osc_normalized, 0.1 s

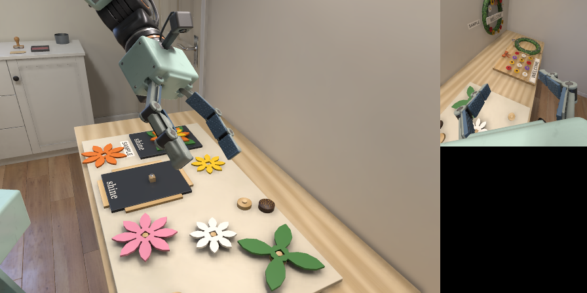R 420 110 346, 54 -62 -56, -51 -78 37, 122. Base. Camera 420 -256 574, 3 86 -50, 100 0 6

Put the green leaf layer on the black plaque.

[0.091, 0.073, -0.070, 0.045, 0.019, 0.115, -0.58, 0.000, 0.000, 0.000]
